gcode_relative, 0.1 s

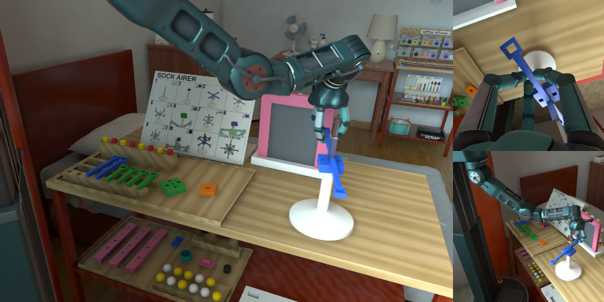R 641 32 989, 9 -1 -100, -12 -99 0, 10, tips 0 -11 150, 16 9 152, -9 5 150. Base. Camera 0 -605 1340, 43 80 -42, 89 -46 3

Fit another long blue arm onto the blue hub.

G91 G1 X-0.1 Y0.0 Z-2.9 A0.0 B0.0 C0.0 S0.0
